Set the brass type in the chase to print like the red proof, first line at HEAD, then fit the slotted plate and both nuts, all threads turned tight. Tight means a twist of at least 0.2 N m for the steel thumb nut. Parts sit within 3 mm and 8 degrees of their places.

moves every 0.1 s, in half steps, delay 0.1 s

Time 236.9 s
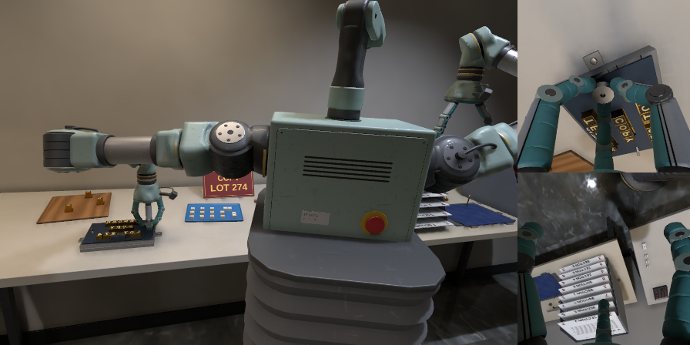C517 R644534460500600500418500558142t500418647i571541647m429541647e680508410 L415626475500600500534500406021t500517646i516490646m483490646e398549409

L501496497500526500500t499492496i490506495m515507492e497482507
L502496496500522500500t499492496
L503496498t499494497i492505496m513506494
Lt499493497i491505496
Lt499492497i490506495m514507493
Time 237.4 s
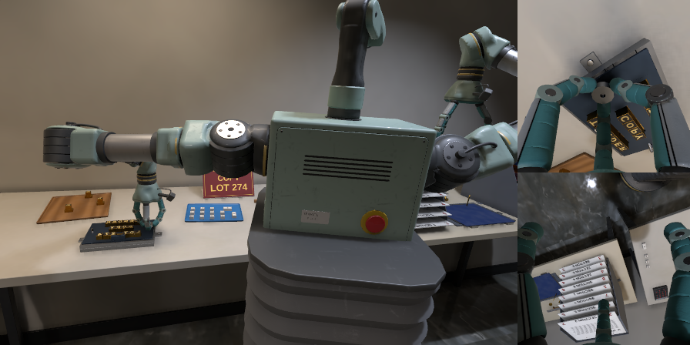C517 R644534460500600500418500558142t500418647i571541647m429541647e681508410 L415626475500600500520500402021t500517646i516491646m483490646e398547409

Lt499492497
Lt499492497
Lt499494497i492505496m511505494
Lt500498499i497502499m504502498
Lt500501500i501500500m499500500
Lt500502500i502499500m499499500
Lt500503500i503499500m498499500
Li502499500
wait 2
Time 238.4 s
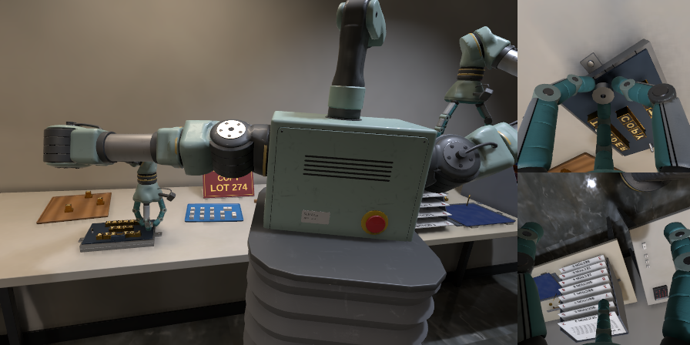C517 R644534460500600500418500558142t500418647i571541647m429541647e681508410 L416626474500600500520500402028t500521646i518489646m479489647e398547409

L499498498500496500500
L499496498500458500500
L500492500500414500500
L500492500501372502500t500501500m501500500
L499492498501352502500t500502500i501500500
L501494497500342500500
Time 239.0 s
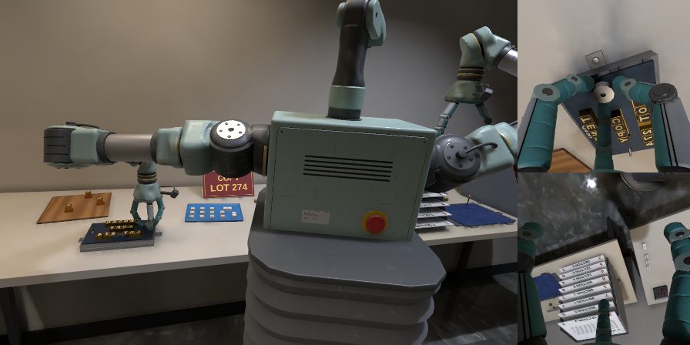C517 R644534460500600500418500558142t500418647i571541647m429541647e681508410 L415625475500600500561500421028t500521646i519489646m480489646e398548409

L501496497502340499500
L501496497502340499500
L501498497500340500500
L501496497500340500500
L501496497500338500500
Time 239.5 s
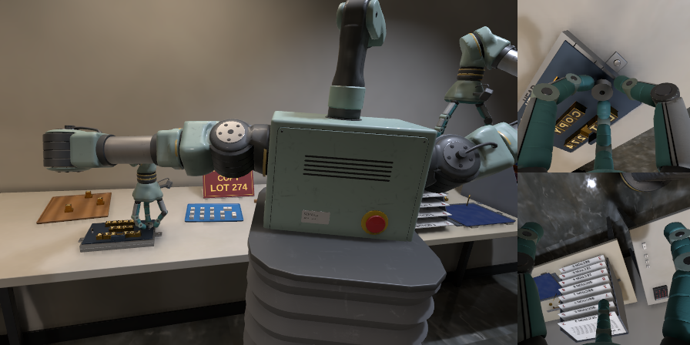C517 R644534460500600500418500558142t500418647i571541647m429541647e681508410 L415625475500600500600500507029t500523646i519489646m480489646e398549408

L501496497501338502500
L501496497500338500500
L501496497500340500500
L500496500500344500500
L501496497500344500500e501508502
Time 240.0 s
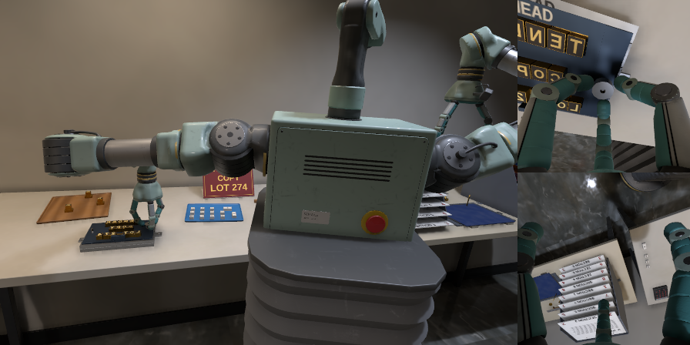C517 R644534460500600500418500558142t500418647i571541647m429541647e681508410 L415625475500600500529500596029t500523646i520489646m480489646e398553408

L501498497500342500500
L501498497500340500500
L501496497500340500500
L501496497501340502500
L501496497500340500500
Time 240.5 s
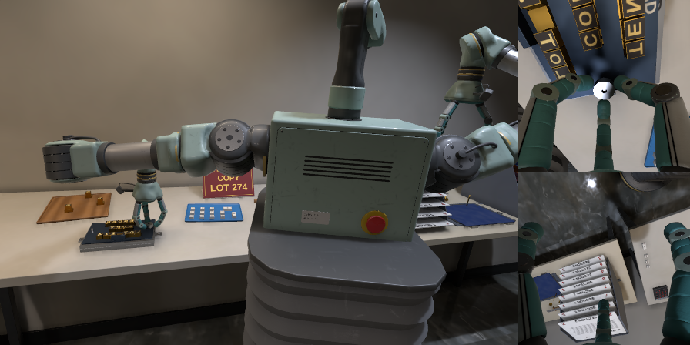C517 R644534460500600500418500558142t500418647i571541647m429541647e681508410 L415625475500600500429500570029t500523646i520489646m480489646e399557407

L501496497500338500500
L501496497500338500500
L501496497500338500500
L501498497500340500500
L501498497500340500500
